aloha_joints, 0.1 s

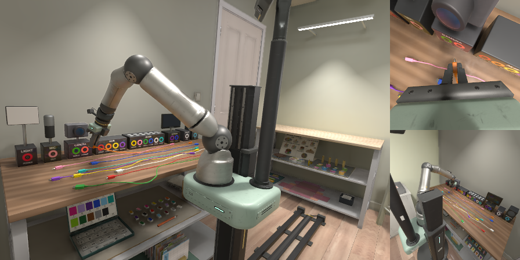R joints 30 48 -55 95 68 43 -54, 304 -585 81, 22 -37 -90, -86 -51 0, 11. Torso joints 466. Base. Camera 655 491 364, -70 -70 -17, -71 70 6
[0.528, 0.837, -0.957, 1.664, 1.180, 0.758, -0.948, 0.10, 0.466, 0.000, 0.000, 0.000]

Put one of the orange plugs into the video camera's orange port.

[0.464, 0.901, -1.025, 1.638, 1.168, 0.753, -0.739, 0.00, 0.467, 0.000, 0.000, 0.000]
